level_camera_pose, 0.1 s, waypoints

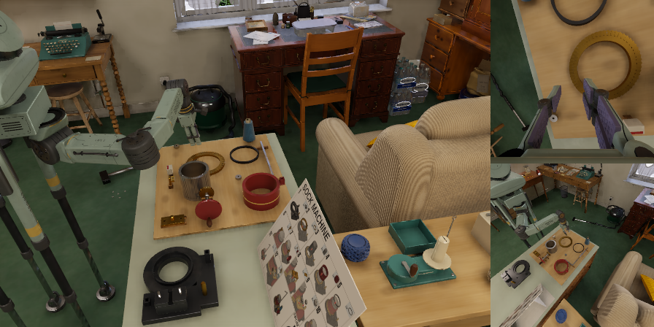R -251 834 1347, 14 98 14, -4 15 -99, 38. Base. Camera 942, -3 59 81, 100 5 0
R437708587514598514496515401038 B500500500

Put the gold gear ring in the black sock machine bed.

R447711587508599507466509406038
